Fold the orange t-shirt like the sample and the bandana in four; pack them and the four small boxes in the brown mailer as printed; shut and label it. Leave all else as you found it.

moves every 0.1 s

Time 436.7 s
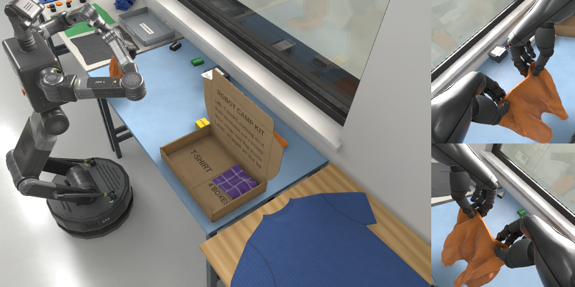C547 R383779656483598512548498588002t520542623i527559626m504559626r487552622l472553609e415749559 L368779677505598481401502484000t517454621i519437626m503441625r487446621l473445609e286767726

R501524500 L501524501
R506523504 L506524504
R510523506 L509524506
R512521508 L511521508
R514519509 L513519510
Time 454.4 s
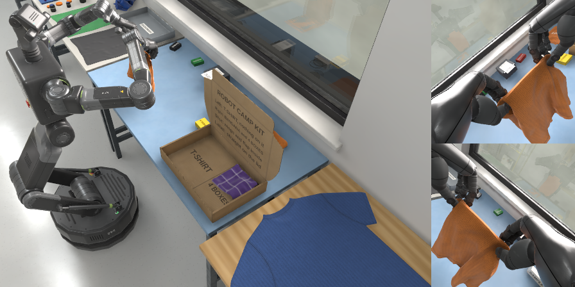C547 R416766642488597519554490583002t517542622i522561626m505559626r487552622l473553610e427743540 L395766671515597483404510476000t518455622i524439626m505440626r487448622l473445609e302761706

B496447500
B496443500
B495439500
B495436500
B495435501
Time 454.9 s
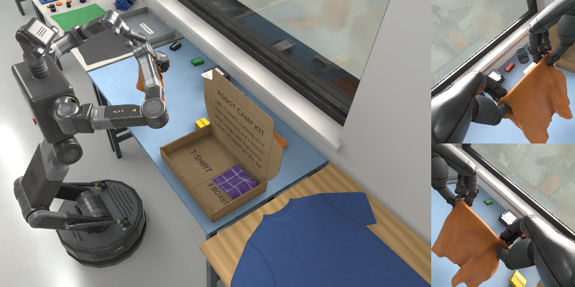C547 R433766614488597519554490583002t517542622i522561626m505559626r487552622l473553610e443743512 L412766642515597483404510476000t518455622i524439626m505440626r487448622l473445609e319761679

B495433501
B495432500
B495432500
B495430501
B495431501
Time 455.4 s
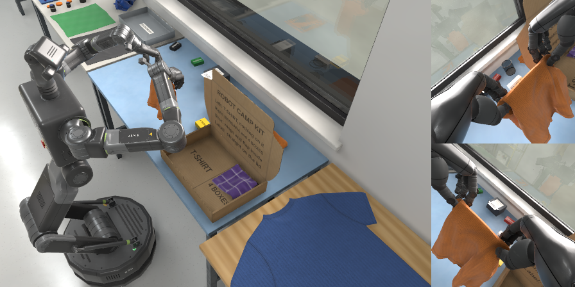C547 R452766582488597519554490584002t517542622i522561626m505559626r487552622l473553610e462743481 L431766611515597483404510475000t517455622i524439626m505440626r487448622l473445609e337761647

B495434500
B495435500
B495436500
B495440500
B496443500
